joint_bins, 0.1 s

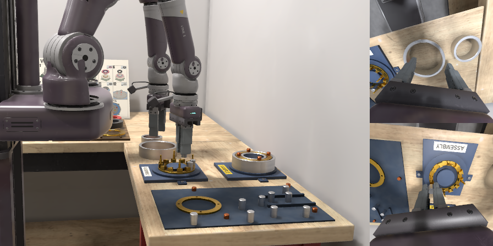R joints -28 19 35 108 0 18 13, 344 -37 86, 1 0 -100, -26 97 0, 15. L joints 11 16 34 124 1 7 -36, 309 237 80, 0 0 -100, 41 91 0, 73. Torso joints 715. Base. Camera 108 -1194 390, 20 96 -19, 98 -19 4

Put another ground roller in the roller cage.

128 132 130 126 128 124 128 26 128 128 128 128 128 128 128 199 128 128 128 128
